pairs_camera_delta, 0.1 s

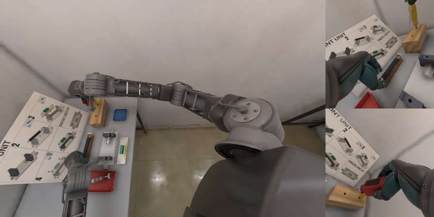R -388 -63 592, -24 17 96, -94 -27 -19, 36, tips 15 19 124, 21 71 125, 4 70 125, -12 69 122. L -429 266 644, -15 30 94, 84 54 -4, 30, tips 15 -24 125, 21 -70 125, 4 -69 125, -12 -70 121. Camera 1590, 0 -48 -88

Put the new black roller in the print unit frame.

R: position x=+0 y=-1 z=-1 rotation rx=+0.0 ry=-0.1 rz=+0.0 grip=-15 thumb thumb_x=+2 thumb_y=+29 thumb_z=-8 index index_x=-1 index_y=-14 index_z=-4 middle middle_x=+0 middle_y=-9 middle_z=-3 ring ring_x=+1 ring_y=-5 ring_z=-1 | L: position x=-11 y=-19 z=+11 rotation rx=+0.5 ry=-5.6 rz=-7.2 grip=+1 thumb thumb_x=+0 thumb_y=+0 thumb_z=+0 index index_x=+0 index_y=-1 index_z=+0 middle middle_x=+0 middle_y=+0 middle_z=+0 ring ring_x=+0 ring_y=+0 ring_z=+0
